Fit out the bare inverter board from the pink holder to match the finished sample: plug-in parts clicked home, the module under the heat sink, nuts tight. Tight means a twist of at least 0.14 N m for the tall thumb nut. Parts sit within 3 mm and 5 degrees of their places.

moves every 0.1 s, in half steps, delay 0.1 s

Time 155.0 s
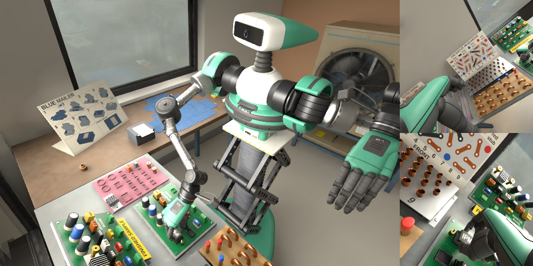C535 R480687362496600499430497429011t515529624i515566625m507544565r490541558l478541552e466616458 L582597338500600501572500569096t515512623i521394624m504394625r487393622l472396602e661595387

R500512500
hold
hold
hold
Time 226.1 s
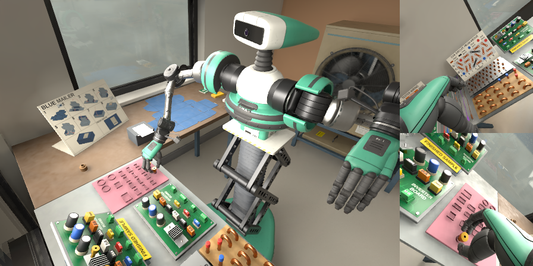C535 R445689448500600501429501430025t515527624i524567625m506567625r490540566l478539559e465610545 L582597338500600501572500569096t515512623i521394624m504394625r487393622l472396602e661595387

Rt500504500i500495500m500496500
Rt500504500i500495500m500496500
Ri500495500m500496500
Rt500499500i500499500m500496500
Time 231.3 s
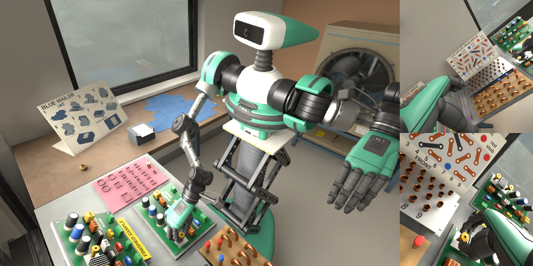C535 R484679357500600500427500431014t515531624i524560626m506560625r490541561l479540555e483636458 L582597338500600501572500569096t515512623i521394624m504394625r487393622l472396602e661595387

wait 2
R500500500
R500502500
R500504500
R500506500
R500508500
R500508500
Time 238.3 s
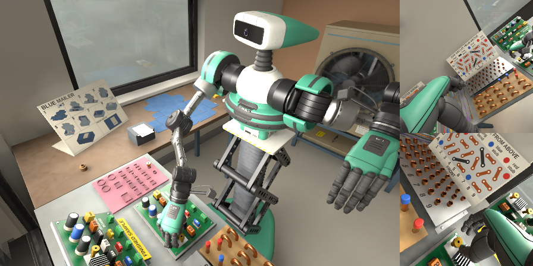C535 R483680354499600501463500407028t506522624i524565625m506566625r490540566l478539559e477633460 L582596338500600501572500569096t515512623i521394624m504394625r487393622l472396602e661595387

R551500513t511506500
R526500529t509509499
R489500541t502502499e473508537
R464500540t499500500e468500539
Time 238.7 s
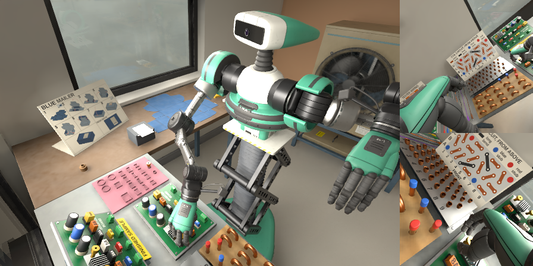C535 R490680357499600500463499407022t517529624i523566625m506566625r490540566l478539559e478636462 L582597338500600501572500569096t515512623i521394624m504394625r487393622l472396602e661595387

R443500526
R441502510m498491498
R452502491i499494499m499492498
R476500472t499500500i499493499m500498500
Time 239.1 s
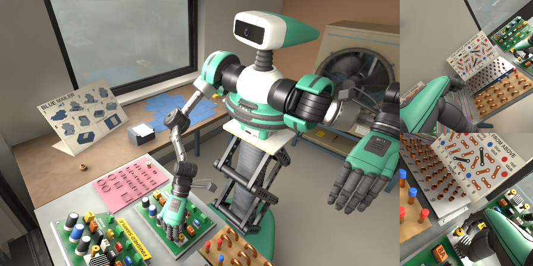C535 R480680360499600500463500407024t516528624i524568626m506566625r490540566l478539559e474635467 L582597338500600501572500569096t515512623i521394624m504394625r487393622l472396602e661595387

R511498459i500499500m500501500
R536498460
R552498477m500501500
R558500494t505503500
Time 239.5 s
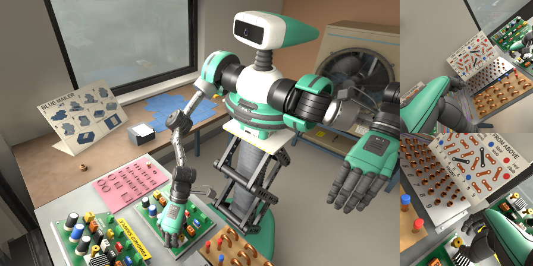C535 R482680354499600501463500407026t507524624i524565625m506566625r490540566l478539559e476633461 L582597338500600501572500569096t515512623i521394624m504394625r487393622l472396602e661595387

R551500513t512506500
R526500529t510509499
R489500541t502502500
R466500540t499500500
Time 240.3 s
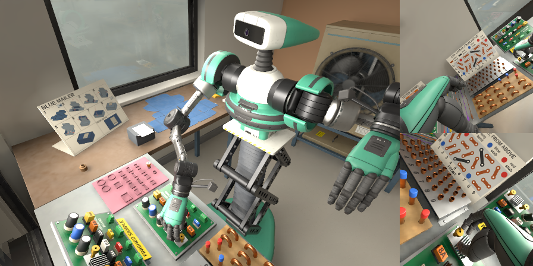C535 R481680360499600500463499407024t515528624i524569626m506566625r490540566l478539559e473635467 L582597338500600501572500569096t515512623i521394624m504394625r487393622l472396602e661595387

R529500481i500498499m500501500
hold
Ri500499500
hold
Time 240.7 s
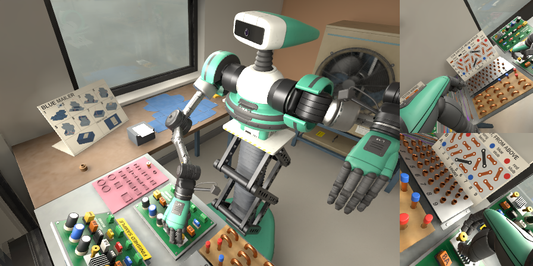C535 R484680358499600500463500407022t515528624i524565625m506566625r490540566l478539559e476635464 L582597338500600501572500569096t515512623i521394624m504394625r487393622l472396602e661595387

Ri500500501
hold
R496498499
R476498495
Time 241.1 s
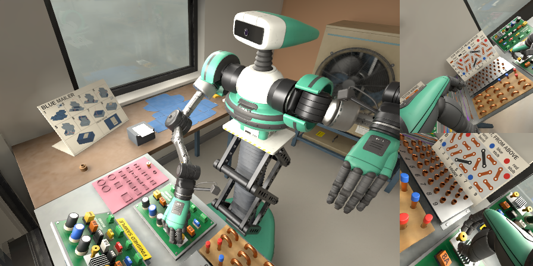C535 R484680358499600500463500407022t515528624i524566626m506566625r490540566l478539559e475635464 L582596338500600501572500569096t515512623i521394624m504394625r487393622l472396602e661595387

R459498489
R480500480
R520498469
R551500478
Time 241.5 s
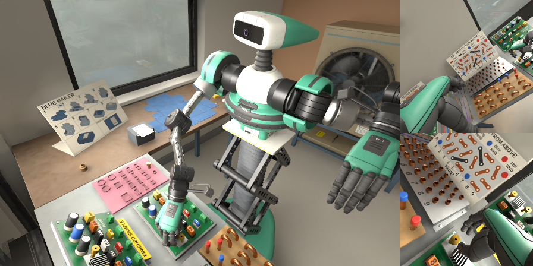C535 R480680355499600500463500407023t514527624i524565626m506566625r490540566l478539559e475633463 L582596338500600501572500569096t515512623i521394624m504394625r487393622l472396602e661595387

R560498493
R555500514t511505500
R530500528t513509500
R490502539t503503500e475508538
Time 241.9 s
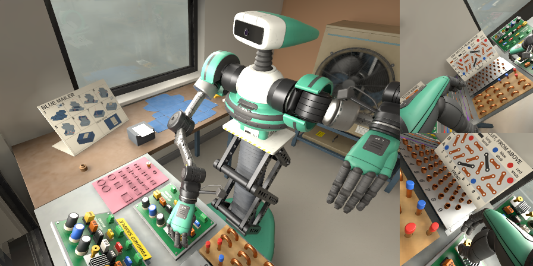C535 R489680355499600500463500407023t515527624i524565626m506566625r490540566l478539559e479634460 L582597338500600501572500569096t515512623i521394624m504394625r487393622l472396602e661595387

R464500538t499500500e469502537
R443500526e472494528
R443502511m499492498e482492515
R453504489i498495498
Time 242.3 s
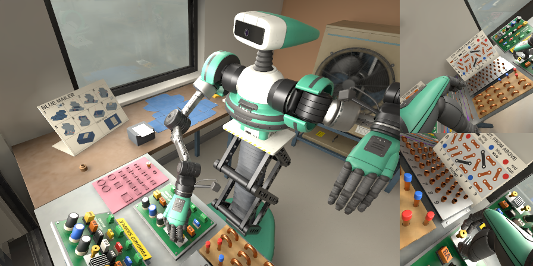C535 R483679360499600499464499407026t516528624i525571627m506568626r490540566l478539559e474635467 L582597338500600501572500569096t515512623i521394624m504394625r487393622l472396602e661595387

R479502471i498495498m500499500
R511498459i500499499
R536498462i500501500
R552500477
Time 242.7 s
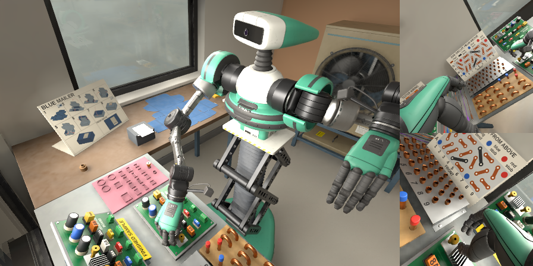C535 R480680355499600500463500407022t514527624i523565625m506565625r490540566l478539559e475633463 L582596338500600501572500569096t515512623i521394624m504394625r487393622l472396602e661595387

R558500494
R550502515t512504501
R526510533t511503501
R490502539t503501500
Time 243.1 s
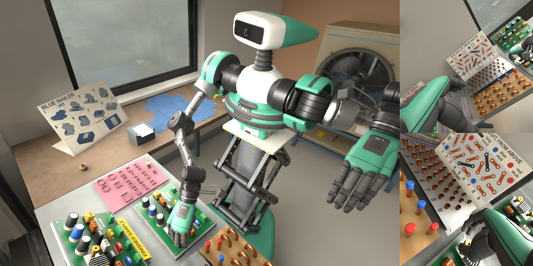C535 R489680355499600500463500407022t516528624i523566625m506565625r490540566l478539559e478634460 L582597338500600501572500569096t515512623i521394624m504394625r487393622l472396602e661595387

R466500539t499500500
R445500526t497499500
R440502512m499492498e475488514
R450504490m499494498
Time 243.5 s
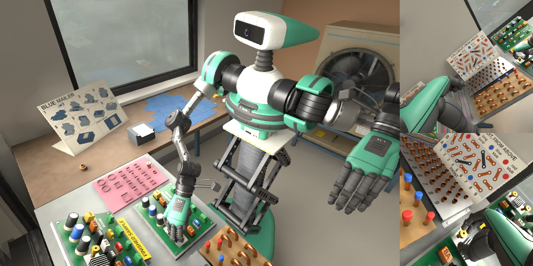C535 R483679360499600499464499407026t516528624i525571626m506568626r490540566l478539559e475636467 L582597338500600501572500569096t515512623i521394624m504394625r487393622l472396602e661595387

R475502469i499495500m500499500
R511498459i500499500
R536498460
R553500477500500500500
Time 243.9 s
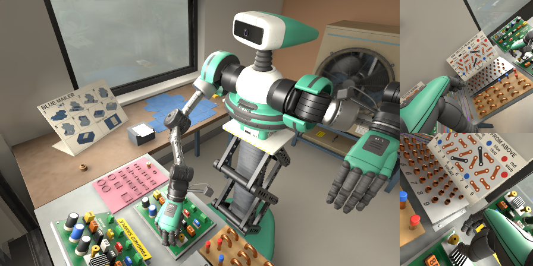C535 R480680355499600500463500407023t514527625i523565625m506565625r490540566l478539559e475633463 L582596338500600501572500569096t515512623i521394624m504394625r487393622l472396602e661595387

R558498494t505502500
R550500515t512505500
R527504530t513508500
R490502539t503503500
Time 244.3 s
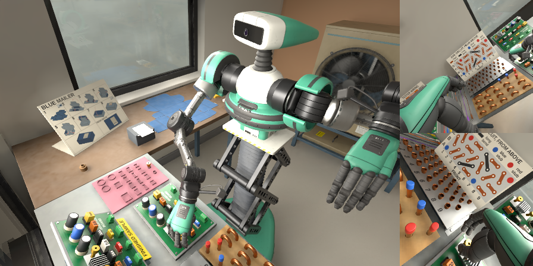C535 R489680355499600500463500407023t515527624i524566625m506565625r490540566l478539559e478634460 L582596338500600501572500569096t515512623i521394624m504394625r487393622l472396602e661595387

R464500538t499500500
R443500526
R445502511t498499500
R474504495i499497500m499494498e494488493
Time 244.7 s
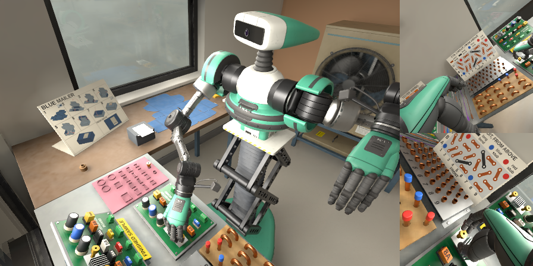C535 R483679360499600499464499407025t516528624i525569626m507568626r490540566l478539559e474636466 L582597338500600501572500569096t515512623i521394624m504394625r487393622l472396602e661595387

R516506480m500499499
R527504480
R516508491500494500500m500501500
R503506499500458500500
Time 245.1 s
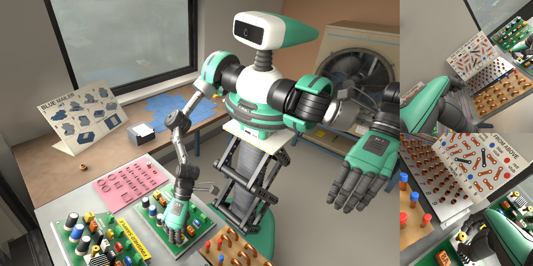C535 R484681357499600500463500407023t515528624i524566626m506565625r490540566l478539559e475634464 L582597338500600501572500569096t515512623i521394624m504394625r487393622l472396602e661595387

R497502501500424500500
R494496500497438501500
R496498499498472499500
R500500500
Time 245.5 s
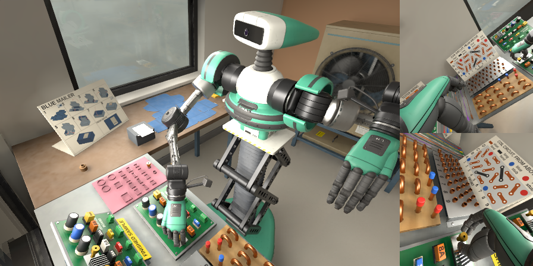C535 R484681357499600500500500400022t516529624i524566626m506566625r490540566l478539559e472632465 L582596338500600501572500569096t515512623i521394624m504394625r487393622l472396602e661595387

hold
Rt498498500
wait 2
R497500503
hold
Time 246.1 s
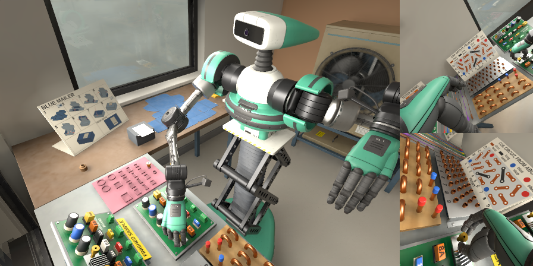C535 R484681357500600500500500400021t516529624i524566626m506566625r490540566l478539559e472632465 L582597338500600501572500569096t515512623i521394624m504394625r487393622l472396602e661595387

Rt498497501
hold
Rt497496501
hold
R500502500t499503500i500495500m500496500
R504504500t499504500
R506506500t499504500i500494500m500496500
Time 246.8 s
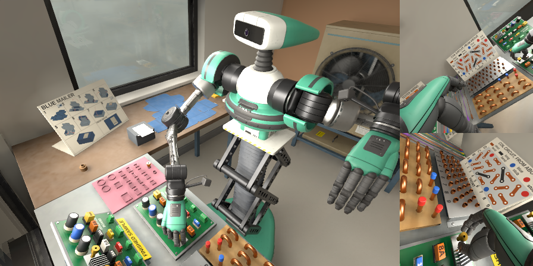C535 R484681357500600500500500400019t516530624i524564626m506565625r490540566l478539559e472632465 L582597338500600501572500569096t515512623i521394624m504394625r487393622l472396602e661595387

Rt500500499i500498499
Rt502519493i498489496m500492496r500500499l501500499
R502502501t505537482i496481492m499483492r500500497l501500497
R502502501500522500500t508548470i495474488m499477487
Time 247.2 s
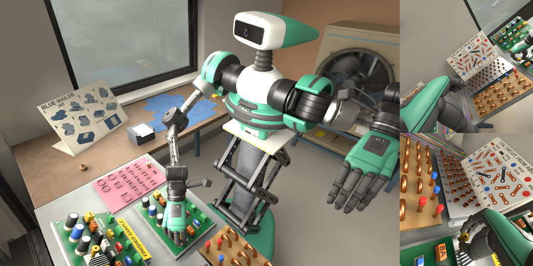C535 R484682357499600500500500400013t515533624i524561625m506562625r490540565l479539559e472632465 L582597338500600501572500569096t515512623i521394624m504394625r487393622l472396602e661595387

R502502501500564500500i496474487r500500497l501500497
R503502499500600500500i495473487m500478487r500500497
R501502496500614500500t508542474i494476489m501478488l500500498e558520460
R500502496502616501500t507539477i495478490m501480489r499500497l500500498
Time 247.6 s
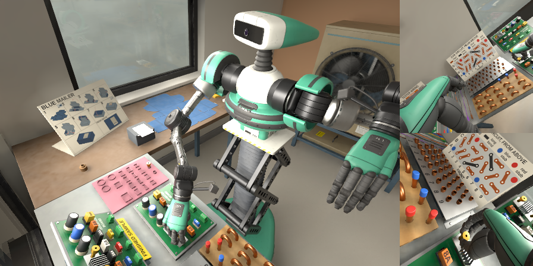C535 R485682358500600500464500407008t515537623i525559625m504560624r491540561l479539555e476635464 L582596338500600501572500569096t515512623i521394624m504394625r487393622l472396602e661595387

R501504496502616501500t506535482i495482492m501483492l500500498e558476426
R501502498500594500500t505529486i495487494m501487494r500501497l500501498e538462433
R498502499499550502500t506523490i495490496m500488495l500501498
R498502499502516501500t507519493i495492497m499489496r500501498
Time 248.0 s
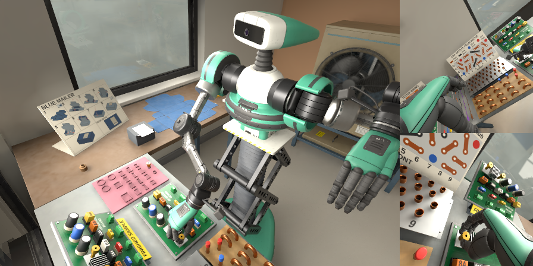C535 R485682357500600499410500455008t512536623i526557625m507563625r490540558l479540553e486633452 L582597338500600501572500569096t515512623i521394624m504394625r487393622l472396602e661595387

Rt508518494i497492497r500501499l500501499
Rt508521492i497491496m500486494
Rt505517494i498492497m500489495
Rt498505499i499498500m500496499
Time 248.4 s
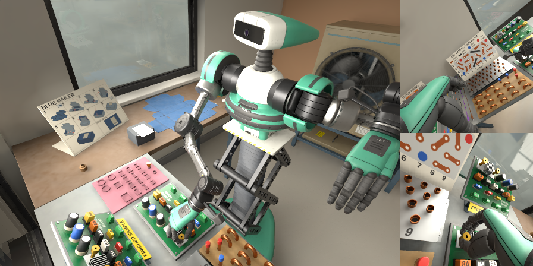C535 R485682356499600500408499461009t517536623i524558625m506563625r490542557l478541551e487631450 L582597338500600501572500569096t515512623i521394624m504394625r487393622l472396602e661595387

R497500503500494500500t495498500i500501500m500501500r500499500l500499500e483490504
R496500505500458500500t496498500i500502500m500502500e450488526
R496502505500416500500t497497500i500503500m500502500
R496502505500392500500t498498499i500503500m500502500
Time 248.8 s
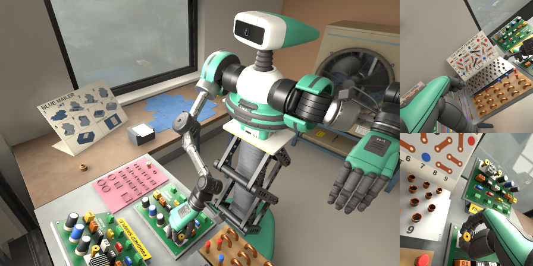C535 R485682356499600500412499452013t515534624i524559625m506565625r491541557l478540551e484630451 L582597338500600501572500569096t515512623i521394624m504394625r487393622l472396602e661595387

R496498505500386500500t499497499i500504500m500503500
R499496502500386500500i500503500m500501500
R498494499498392499500i500502500m500499500
R499496497496428499500m500498500
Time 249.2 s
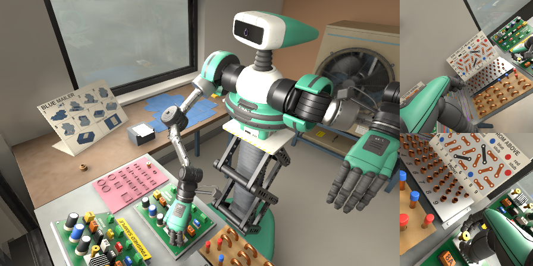C535 R485683358499600501469501405020t513530623i524564625m506567625r491541557l478540551e471628463 L582596338500600501572500569096t515512623i521394624m504394625r487393622l472396602e661595387

R496496499t500498501r500500503l500500503
hold
Rt500498501l501500502
hold
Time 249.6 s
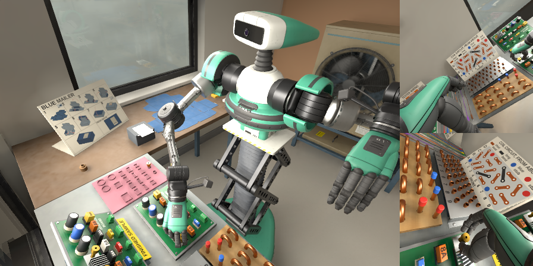C535 R485682357499600500500500400020t514530623i524565625m506566625r491541559l478540553e468626464 L582597338500600501572500569096t515512623i521394624m504394625r487393622l472396602e661595387

R499498502500498500500t501502501i499496500m501496500r499500507l501499506
hold
Rt501503500i499496500m500496500
Rt501500500i500501500m500499500r500500501l500500501
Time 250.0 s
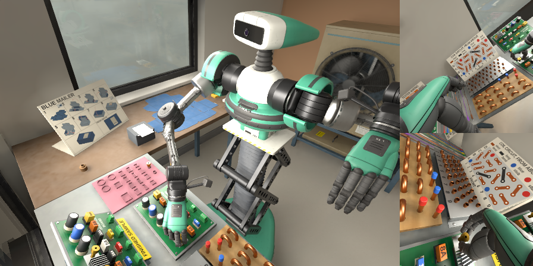C535 R485682357499600500500500400016t515531624i524562625m507563625r490540566l479539559e468626465 L582597338500600501572500569096t515512623i521394624m504394625r487393622l472396602e661595387

Rt502514496i499494498m499493497r500500499l500500499
R500500500t503528488i498487495m499486493r500500497l500500497
R500500500500518500500t504531485i498485494m499484492l501500497
R500500500503556499500t504534483i497484493m500483492r500500497
R501500498501590498500t506538479i496481492m500481490r500500497l501501497
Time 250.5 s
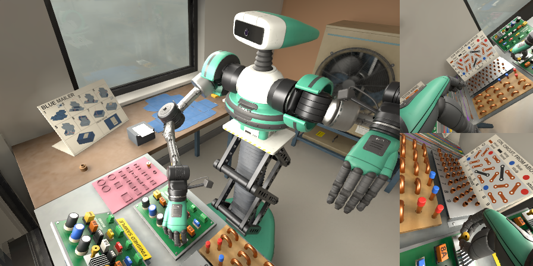C535 R485682358499600500492500400010t515535623i524559624m505561624r490540563l479539557e468626465 L582596338500600501572500569096t515512623i521394624m504394625r487393622l472396602e661595387

R501502498500608500500t508542475i496478490m499478488
R499502497499614502500t511543473m496476487r500500497l500500498e560516448
R500502500502616501500t514541475i499478490m496477488r500501497l500500498e568496432
R499502504502602501500t516540478i504479491m499480490l500500498e556474429
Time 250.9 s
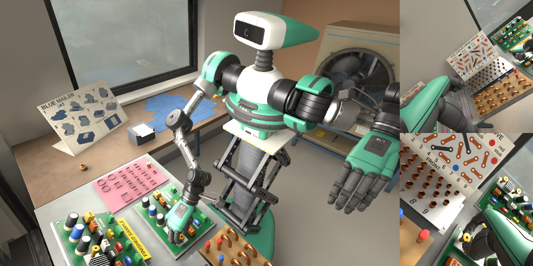C535 R485682356500600499428499431011t507535623i516560624m506561624r490540560l479540554e477631458 L582597338500600501572500569096t515512623i521394624m504394625r487393622l472396602e661595387

R498502506502562501500t517538479m500481490r500501497l500501498
R499500504502524501500t517536481i500481492m501482491
Rt515530485i494486494m501489495r500501498l500501499
Rt515524489i493488495m499492497l500501499
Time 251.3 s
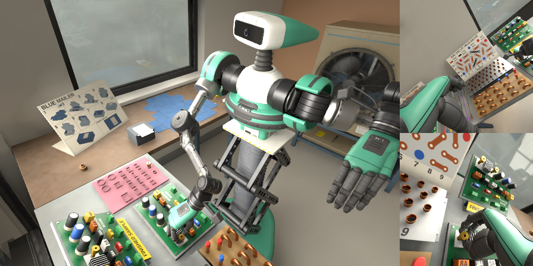C535 R485682358499600500407499463005t508538622i526559625m505557623r490542557l478541552e484628449 L582596339500600501572500569096t515512623i521394624m504394625r487393622l472396602e661595387

Rt514519493i496489496m500495498
Rt507509497i499494498m500497498
R501498496t500501500i501499500m500499500r500499500l500499501e493488497
R501498496500468500500t500500499i501500500m500501500e463480514
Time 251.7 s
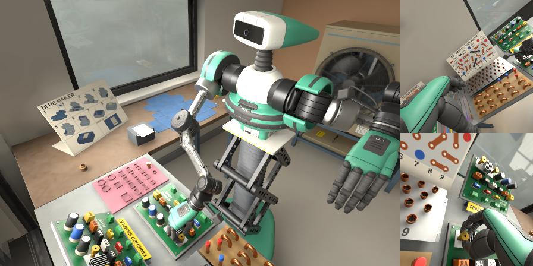C535 R485682357499600500407499463007t508537622i526560625m505558623r490542556l478541551e484628449 L582596338500600501572500569096t515512623i521394624m504394625r487393622l472396602e661595387

R501500496500424500500t500499500i501501500
R503500499501394498500t501499499i501502499m500502499e421486562
R502500501501384498500t501498500i501504500m500503500
R502498501499386497500t504495501i499504501m501506501r500498502l501499502
